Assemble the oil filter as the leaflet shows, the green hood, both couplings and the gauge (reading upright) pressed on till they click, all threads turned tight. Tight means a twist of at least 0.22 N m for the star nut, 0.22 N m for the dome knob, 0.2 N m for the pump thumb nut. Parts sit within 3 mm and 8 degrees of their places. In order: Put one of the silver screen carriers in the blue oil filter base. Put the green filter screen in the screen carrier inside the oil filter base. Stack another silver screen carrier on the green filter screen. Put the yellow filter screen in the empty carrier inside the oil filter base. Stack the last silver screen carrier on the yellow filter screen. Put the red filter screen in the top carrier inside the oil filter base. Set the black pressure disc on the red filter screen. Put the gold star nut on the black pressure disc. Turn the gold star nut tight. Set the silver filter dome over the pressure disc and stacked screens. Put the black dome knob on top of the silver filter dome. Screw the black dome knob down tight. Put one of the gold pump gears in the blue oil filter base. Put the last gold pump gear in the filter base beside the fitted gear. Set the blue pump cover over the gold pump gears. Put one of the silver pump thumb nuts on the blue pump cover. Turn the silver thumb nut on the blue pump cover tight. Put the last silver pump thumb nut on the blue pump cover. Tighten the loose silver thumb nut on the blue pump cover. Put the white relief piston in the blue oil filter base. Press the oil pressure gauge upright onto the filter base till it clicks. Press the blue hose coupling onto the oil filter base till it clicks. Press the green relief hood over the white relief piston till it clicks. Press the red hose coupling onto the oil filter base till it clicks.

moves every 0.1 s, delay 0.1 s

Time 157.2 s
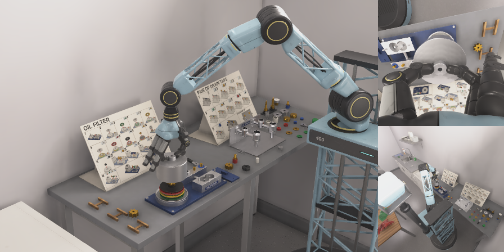C524 R485756729500600500418500443025t500473658i530608670m500521660r470602674e578618729

R501517500
hold
hold
R500498500
hold
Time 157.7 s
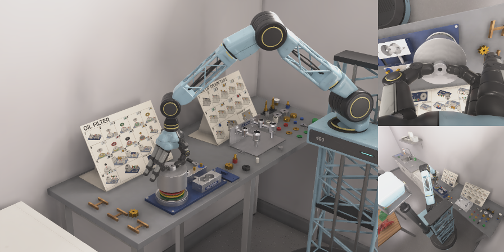C524 R485765729500600500418500442025t500473658i530608670m500521660r470602674e575622728

hold
R500505500
R499511500
R499515500
R500514499499500501500
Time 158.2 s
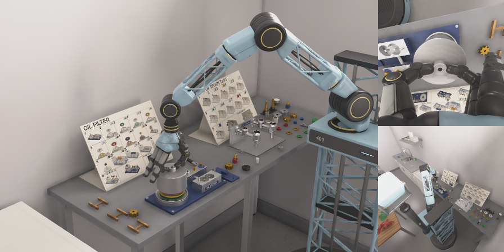C524 R485767729500600500418500442025t500473658i530608670m500521660r470602674e573623728

R501512500
R501510501500501501500
R499507501500505500500
R500503500500510500500
R500501500500515500500e501504488
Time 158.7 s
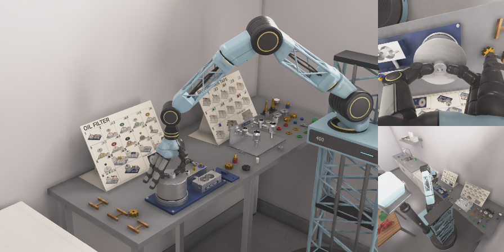C524 R485774729499600499417499445025t500473658i530608670m500521660r470602674e571626728

R500501500500518500500
R500501500500519500500
R500501501500518500500
R501502501500516500500
R500502500501513500500
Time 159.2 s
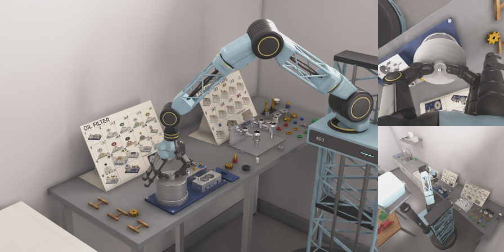C524 R485775729499600499404499472025t500473658i530608670m500521660r470602674e571628723

R500501500500508500500
hold
R500499501500500500500
hold
hold
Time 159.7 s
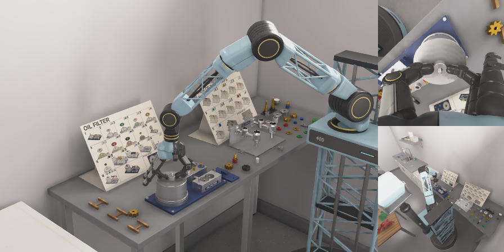C524 R485776729499600499401499485025t500473658i530608670m500521660r470602674e571629721

R501501500t500506498m500490496r500503498
Rt500499500m500499500r500501500
Rm500500501
R500501500t500499500m500501500r500501499
Rt500499500
R500500500t500499500i500501499m500501499
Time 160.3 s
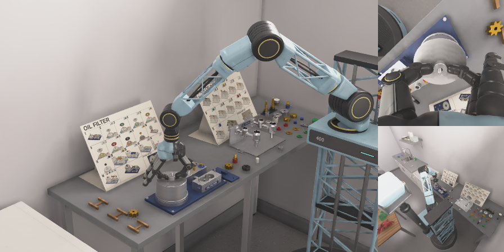C524 R485776729499600500401499484028t500471658i530608670m500523661r470602674e571629721

R500493500t500495500i500504497m500506499r500503498
R500484500t500491500i500509493m500511499r500513491
R501477500t500488504i500511492m500513501r500515490
R502476501t500493503i500511491m500509502r500517487
R506480505500499500500t500498501i500509493m500504502r500512491
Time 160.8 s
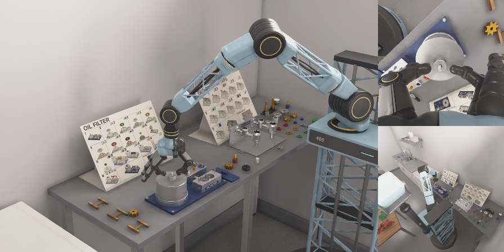C524 R485771729499600500401499484044t500464658i530615665m500532660r470611668e573626721

R513486511500496500500
R527490522500491499500i500505496
R539491531500486499500i500504496r500505496
R548493537500482500500r500504496
R552496539500478500500r500503497
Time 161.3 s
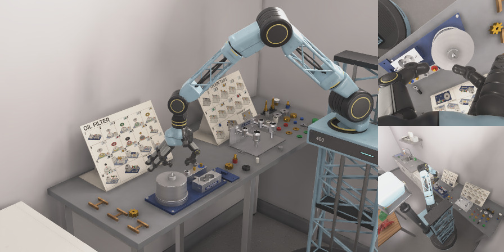C524 R495764738499600500404499473050t500462659i530623659m500536662r470622660e580616728

R553500541500476499500
R552503541501474499500
R552506541501473499500
R552508539500472499500
R552512540500472499500
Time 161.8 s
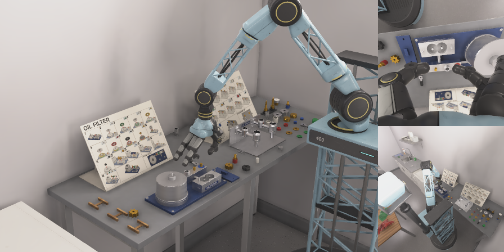C524 R522764758499600500425499434050t500463659i530624657m500536662r470625657e591603746

R551515540501473499500
R550518538501474499500
R548519537500475499500
R548522537500476499500
R547524537500477500500
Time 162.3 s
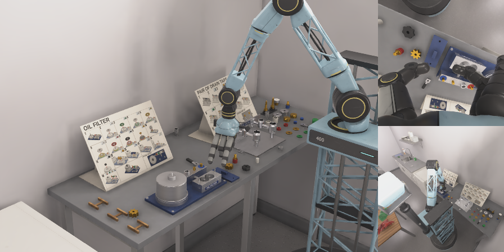C524 R548772778500600500464500407050t500463659i530625657m500536662r470625657e597599766

R543525532500481500500
R537523529500485500500
R528520521501490500500
R518516515501494500500
R510515507
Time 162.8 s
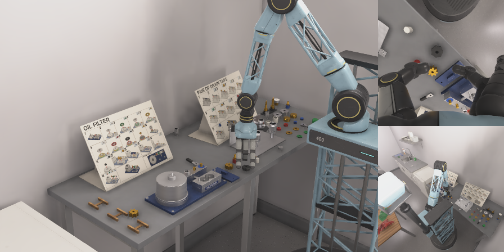C524 R568784794500600500496500400050t500463659i530625657m500536662r470625657e596603785

R503514503500499500500
R501510500
hold
R500500500
hold
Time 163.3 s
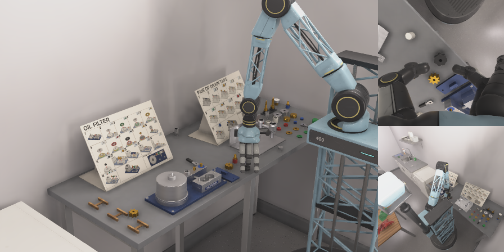C524 R571790796500600500498500400050t500463659i530625657m500536662r470625657e592607789

hold
hold
R500509500
R499519500
R499525500500500499500
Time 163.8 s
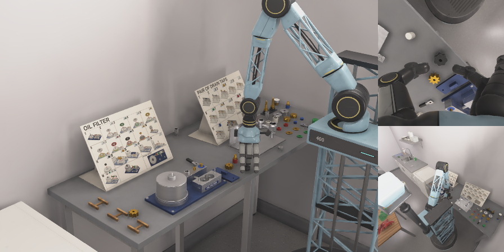C524 R570791796499600500498500400050t500463659i530625657m500536662r470625657e591608789

R499522500
R501517499
R500512500
R500507500
R500502500
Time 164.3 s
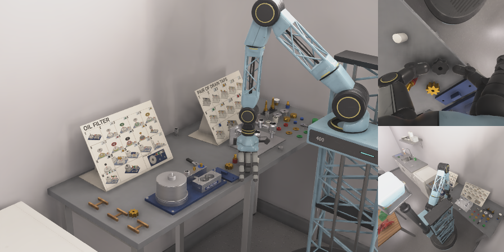C524 R570801796501600500498500400050t500463659i530625657m500536662r470625657e582617791

hold
hold
hold
Rt500501499m500498499
Rt500505499m500495499
hold
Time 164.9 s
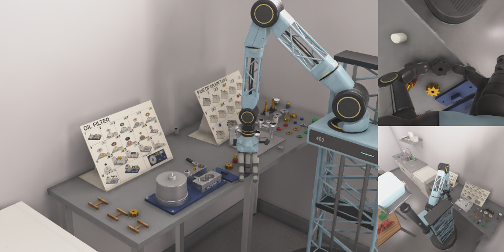C524 R570802796500600500498500400049t500463659i530625657m500535661r470625657e582618791

Rt500504499m500496499
Rm500496499
Rt500503500m500494500
Rt500506500m500495500
Rm500495500
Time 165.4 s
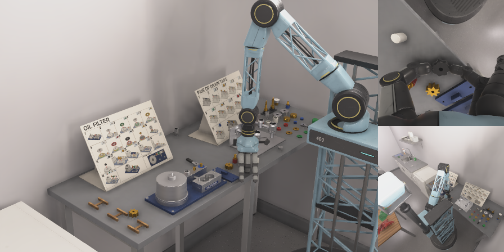C524 R570802796500600500498500400037t500468658i530625657m500528660r470625657e582618791

Rt500501499i500500501m500497498
Rt500504498i500495505m500491496r500494505
Rt500507496i500493506m500485493r500493506
Rt500509496i500491508m500484493r500493506
Rt500510496i500491507r500492506
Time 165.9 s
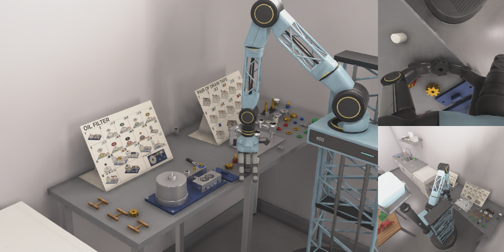C524 R570802796500600500498500400033t500470657i530620661m500526659r470620661e582618791

Ri500492506m500485494r500492506
R500499500i500492506r500492506
R500493500i500492505r500492505
R499487499r500492505
R495482495i500497502r500492505
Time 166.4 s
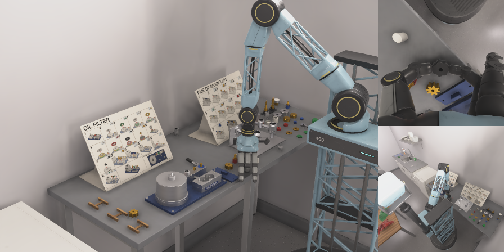C524 R570800796500600500498500400032t500471657i530608670m500526659r470608669e583617791

R488480490500499500500i500496502r500492505
R475474480500497500500i500495503r500493504e510481471
R464469472500494500500i500497502r500496502e510479463
R457466466500492500500i500497501e511481462
R455467464500491499500r500498500e510485467
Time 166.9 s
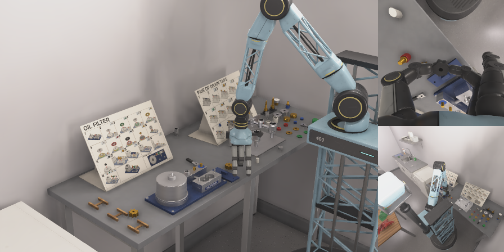C524 R559787787500600500504500400032t500471657i530603673m500526660r470599675e589608780

R453468463500491500500i500499500r500498501e507489471
R451470462500490500500i500497501r500497501e504492475
R451473461500489500500i500496502r500497501e500497478
R450476461500489500500
R449478460500489500500i500496502
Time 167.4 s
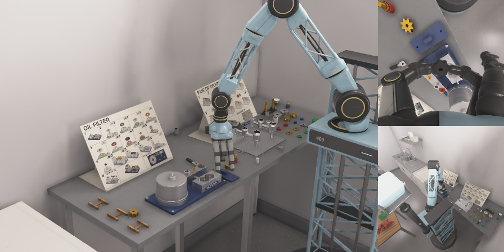C524 R534772767501600500522500402032t500471657i530598675m500526660r470595676e592602765

R448480460500489500500
R448483459500490500500
R448486459499490501500
R448489459500491501500
R449491460500492501500
